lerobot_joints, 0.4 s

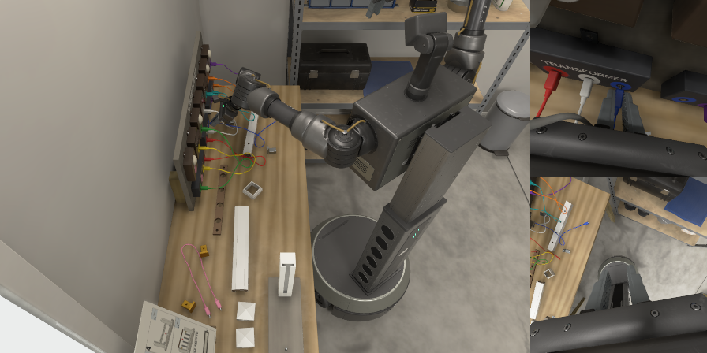R joints 165 19 -114 106 -73 56 -7, 393 -151 1349, 21 0 -98, 0 -100 0, 26. L joints 90 17 -126 62 -69 -23 16, 696 371 861, 37 54 -76, 82 -57 -1, 12. Torso joints 736. Base. Camera -411 872 2101, 48 -34 -81, -58 -82 0
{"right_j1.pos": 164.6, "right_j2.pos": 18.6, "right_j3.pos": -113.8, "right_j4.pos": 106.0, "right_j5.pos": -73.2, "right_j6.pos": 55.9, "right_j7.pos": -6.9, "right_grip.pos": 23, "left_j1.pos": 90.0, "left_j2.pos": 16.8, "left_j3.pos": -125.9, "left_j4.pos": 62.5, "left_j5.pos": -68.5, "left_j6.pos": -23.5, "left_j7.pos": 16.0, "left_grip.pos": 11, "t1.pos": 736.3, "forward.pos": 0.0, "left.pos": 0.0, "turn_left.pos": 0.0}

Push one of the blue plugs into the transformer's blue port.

{"right_j1.pos": 164.1, "right_j2.pos": 17.8, "right_j3.pos": -114.2, "right_j4.pos": 105.2, "right_j5.pos": -73.1, "right_j6.pos": 55.8, "right_j7.pos": -7.3, "right_grip.pos": 23, "left_j1.pos": 89.1, "left_j2.pos": 16.9, "left_j3.pos": -126.9, "left_j4.pos": 57.1, "left_j5.pos": -65.0, "left_j6.pos": -22.0, "left_j7.pos": 11.1, "left_grip.pos": 0, "t1.pos": 736.3, "forward.pos": 0.1, "left.pos": 0.0, "turn_left.pos": 0.0}
